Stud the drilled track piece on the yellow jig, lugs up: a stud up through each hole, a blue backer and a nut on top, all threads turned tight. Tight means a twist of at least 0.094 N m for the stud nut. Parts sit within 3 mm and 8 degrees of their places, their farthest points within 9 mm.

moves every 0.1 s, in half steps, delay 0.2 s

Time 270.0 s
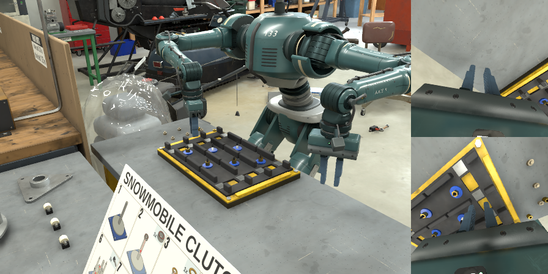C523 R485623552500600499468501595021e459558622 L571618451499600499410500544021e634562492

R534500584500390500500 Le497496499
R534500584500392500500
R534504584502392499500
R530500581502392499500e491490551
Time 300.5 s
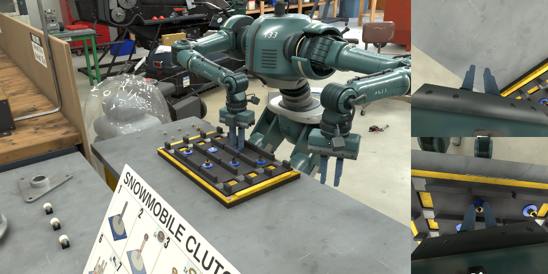C523 R520631538500600500584499446019e476563598 L571618451499600499410500544021e634564492

R500500500500448500500
R500500500500480500500e503494496
hold
R500500500500500500487
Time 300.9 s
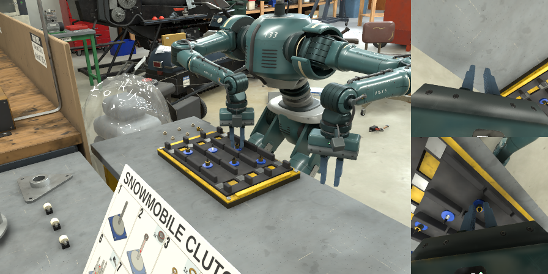C523 R520632538500600500600500495019e476563598 L571618451499600499410500544021e634564492

hold
hold
hold
hold
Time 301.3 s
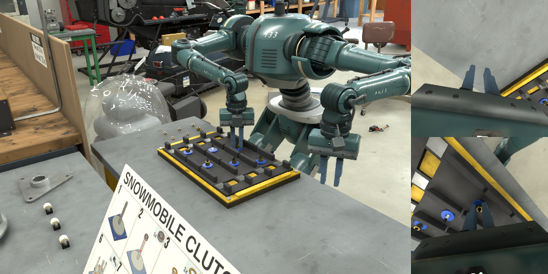C523 R520632538500600500600500496013e476563598 L571618451499600499410500544021e634563492

hold
R500500500500526500500
R500500500500554500500
R500500500500584500500
R500500500500604500500e500500500
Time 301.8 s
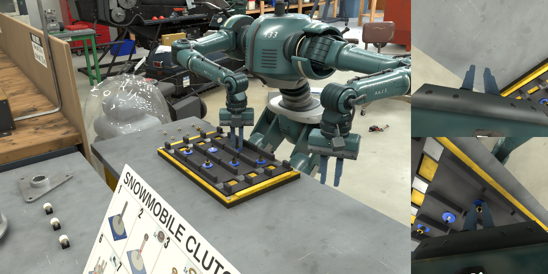C523 R520632538500600500599500483012e476563598 L571618451499600499410500544021e634563492

R500500500500612500500
R500500500500614500500e500498500
R500500500500614500500
R500500500500616500500e500498500
